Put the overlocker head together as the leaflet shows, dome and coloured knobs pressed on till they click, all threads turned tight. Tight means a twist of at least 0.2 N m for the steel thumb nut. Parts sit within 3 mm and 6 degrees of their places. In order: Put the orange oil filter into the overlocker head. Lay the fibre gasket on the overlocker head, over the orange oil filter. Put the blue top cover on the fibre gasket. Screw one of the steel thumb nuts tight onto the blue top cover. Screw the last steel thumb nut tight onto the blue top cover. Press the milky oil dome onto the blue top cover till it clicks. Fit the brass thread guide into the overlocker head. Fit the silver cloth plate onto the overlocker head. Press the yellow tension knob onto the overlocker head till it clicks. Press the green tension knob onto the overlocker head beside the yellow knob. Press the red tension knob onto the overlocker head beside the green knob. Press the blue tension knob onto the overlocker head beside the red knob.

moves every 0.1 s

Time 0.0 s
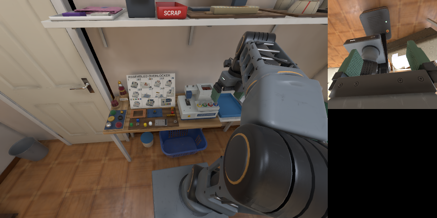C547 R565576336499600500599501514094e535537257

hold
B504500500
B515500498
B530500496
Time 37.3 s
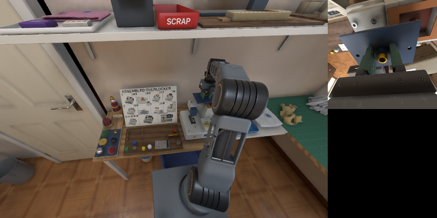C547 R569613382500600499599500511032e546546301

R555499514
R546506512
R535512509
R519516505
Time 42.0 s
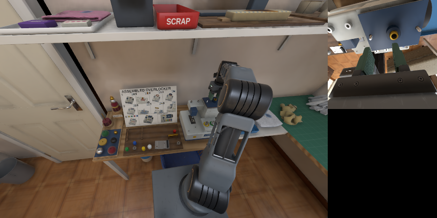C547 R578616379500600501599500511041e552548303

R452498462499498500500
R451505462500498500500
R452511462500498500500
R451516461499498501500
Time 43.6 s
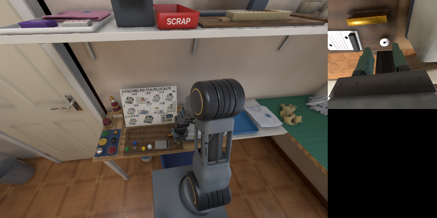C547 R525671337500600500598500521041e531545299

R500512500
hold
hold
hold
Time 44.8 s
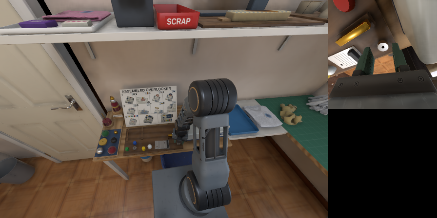C547 R526676337501600501597500475041e531548304

R500514499500510501500
R500522497499504501500
R500527495
R500501502500500500500
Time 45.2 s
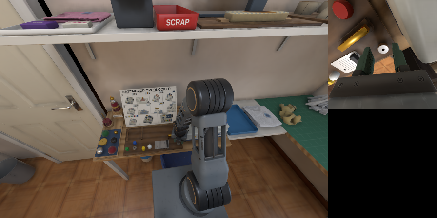C547 R526677338505600503596496471041e530548306

hold
hold
hold
R499500500
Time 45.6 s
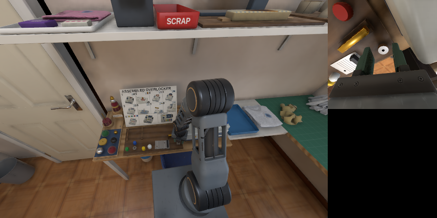C547 R527676338505600503595496470041e530548305

hold
R499498500
R499494499
R500491499500494500500
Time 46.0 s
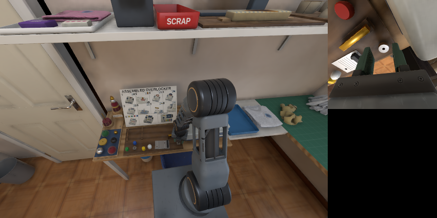C547 R526675338504600503596497471041e530547304

R500492499499484500500
R500494499499475500500
R500496499499470500500
R500498499499465499500
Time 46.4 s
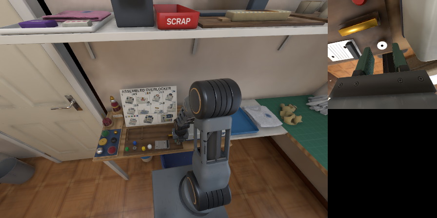C547 R526672337503600503600497509041e531546301

R499499499499462499500
R499500499498460500500
R500500499498458500500
R500500499498459500500
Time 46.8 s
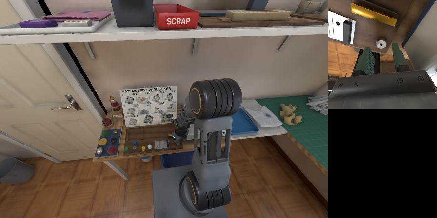C547 R526672337502600502577497564041e531546301

R499500498498459500500
R500500499498461500500
R500500499498464501500
R500500499498468501500
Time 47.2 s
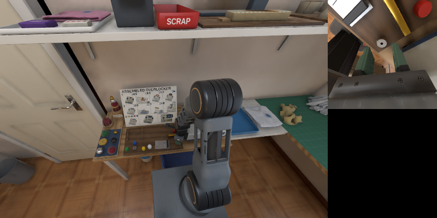C547 R526672336500600500532500595041e531546301

R500500499498473500500
R500500499499482500500
R500500499500492500500
R500500500500498500500
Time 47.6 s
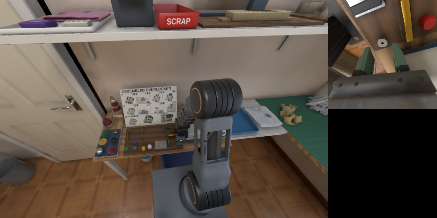C547 R526672336501600499510501599041e532546301

hold
hold
R500506499
R500515499501501501500
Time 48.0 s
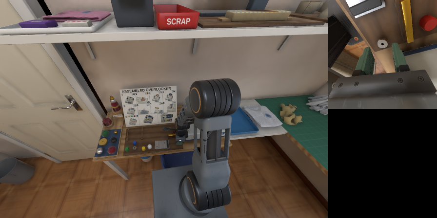C547 R526674336500600499510501599041e531546302

R500521500
R501523500
R500519500
R500514500
